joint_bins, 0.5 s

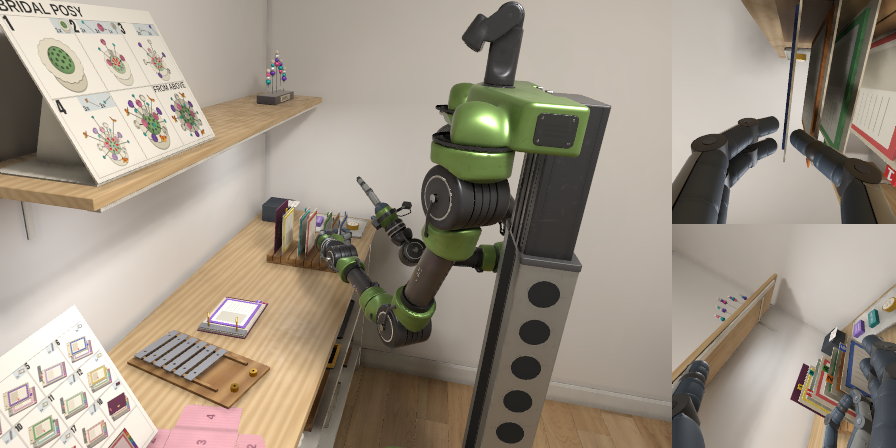R joints -11 -49 140 -146 -53 -93, 317 -353 293, 59 -79 17, -35 -43 -83, 126, tips 0 -81 142, 12 79 144, -12 79 143. L joints -55 15 83 0 -11 -95, 411 -400 148, -8 -99 -9, 100 -8 2, 11, tips 0 14 145, 12 -13 146, -12 -13 146. Torso joints 564. Base. Camera 155 1094 760, 17 -92 -36, -98 -20 6

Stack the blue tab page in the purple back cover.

128 128 128 128 128 128 255 128 128 128 128 128 128 128 128 128 127 130 125 120 129 136 14 128 124 128 128 131 128 128 132 128 128 128 128 128
